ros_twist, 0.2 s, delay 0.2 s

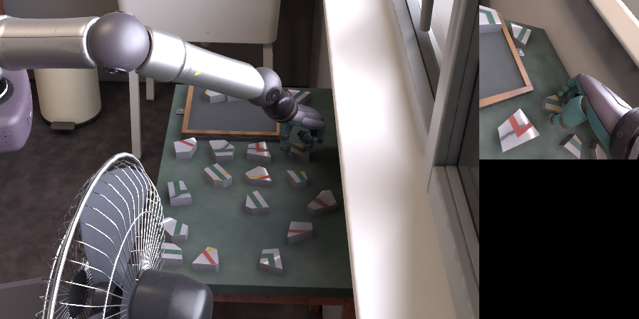R 705 -52 25, 2 1 -100, 93 36 2, 28, tips 15 17 124, 15 76 126, 6 43 74, -10 41 66, -21 39 59. Base. Camera 235 -1382 1052, 20 77 -60, 97 -24 1

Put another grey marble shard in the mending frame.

twist: {linear: {x: 0.000, y: -0.001, z: -0.003}, angular: {x: 0.00, y: 0.00, z: 0.00}}
gripper: {position: 0.002}
thumb: {thumb_x: 0.004, thumb_y: 0.039, thumb_z: -0.008}
index: {index_x: 0.007, index_y: -0.038, index_z: -0.011}
middle: {middle_x: 0.000, middle_y: 0.000, middle_z: -0.011}
ring: {ring_x: 0.000, ring_y: 0.000, ring_z: 0.000}
little: {little_x: -0.001, little_y: 0.000, little_z: -0.008}
cmd_vel: {linear: {x: 0.000, y: 0.000}, angular: {z: 0.00}}
